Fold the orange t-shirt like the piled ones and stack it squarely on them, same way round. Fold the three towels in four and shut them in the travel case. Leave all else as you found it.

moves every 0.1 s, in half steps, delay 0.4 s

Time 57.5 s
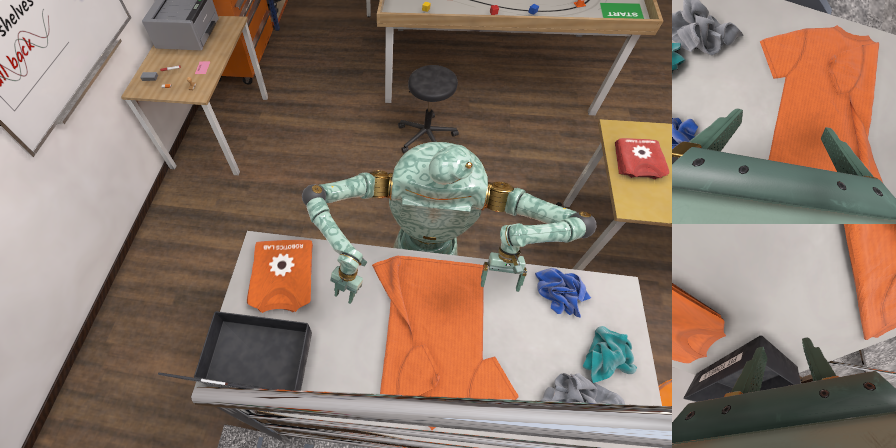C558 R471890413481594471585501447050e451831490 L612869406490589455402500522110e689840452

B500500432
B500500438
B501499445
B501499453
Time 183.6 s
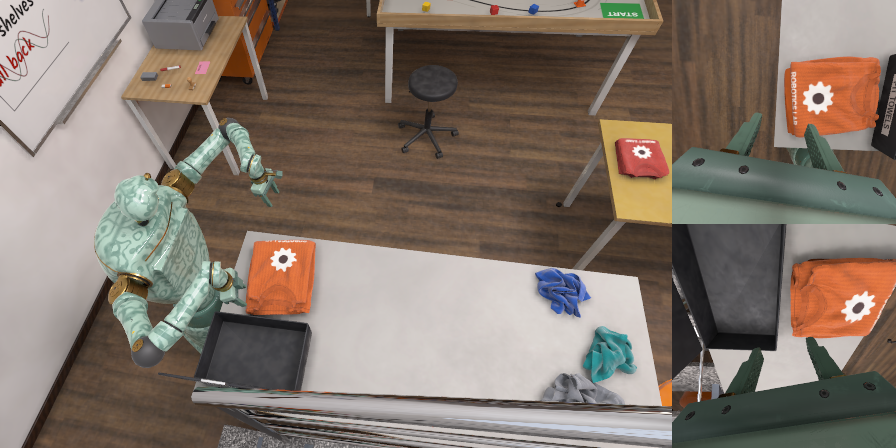C558 R386858401521598504483500599060e335808339 L405857507519598493466500406060e360819574

B494517500
L498500506 B491526501
B488534501
B486539501
B485542501
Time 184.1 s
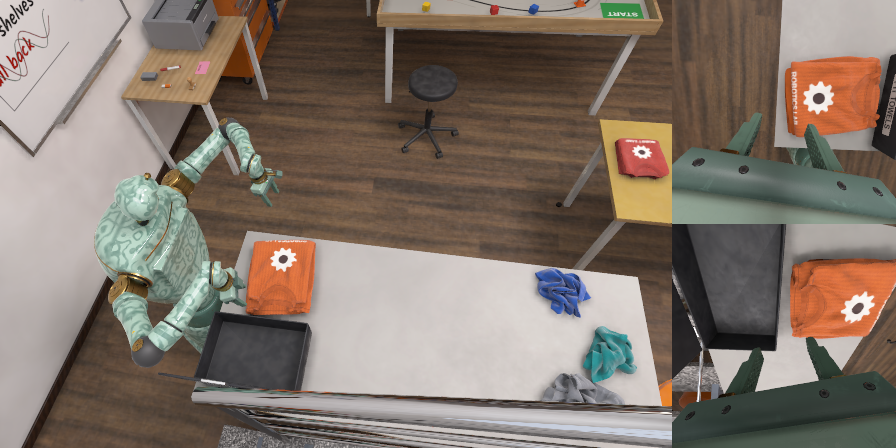C558 R386858402521598504483500599060e334808340 L404857508519598493466500406060e360819575

B485543502
B485542502
B486539501
B488534501
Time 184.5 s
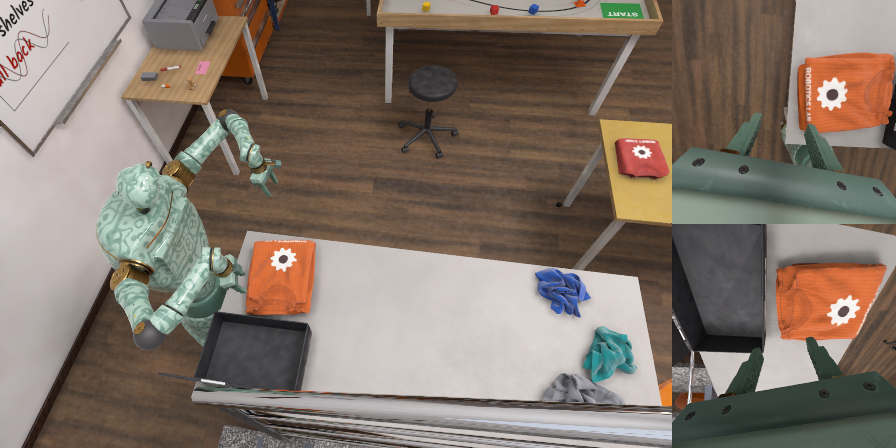C558 R384858417521598504483500598060e332808354 L402858523519598493466500406060e357819589

B491526501
B494518500
B497509500
B498506500
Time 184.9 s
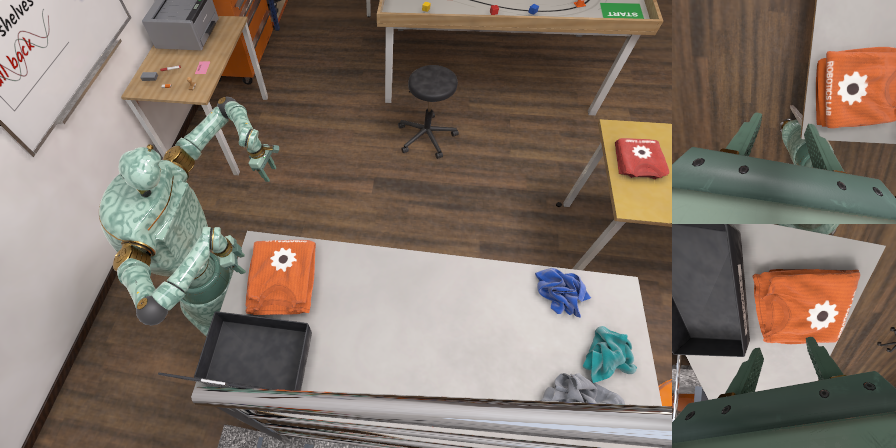C558 R381857436521598504482500598060e330808373 L399858542519598493466500406060e354819608

R499500497 B496512500
B493523500
B490532500
B489538500
